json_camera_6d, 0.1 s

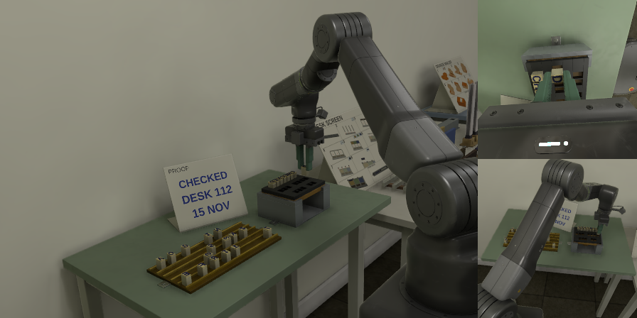R 200 20 1490, 6 95 30, 74 16 -66, 19. Base. Camera 609, -6 -95 -30
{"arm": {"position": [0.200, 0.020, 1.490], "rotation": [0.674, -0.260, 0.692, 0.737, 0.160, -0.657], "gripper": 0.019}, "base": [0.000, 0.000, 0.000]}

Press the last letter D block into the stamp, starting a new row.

{"arm": {"position": [0.201, 0.025, 1.491], "rotation": [0.674, -0.259, 0.692, 0.737, 0.159, -0.657], "gripper": 0.000}, "base": [0.000, 0.000, 0.000]}
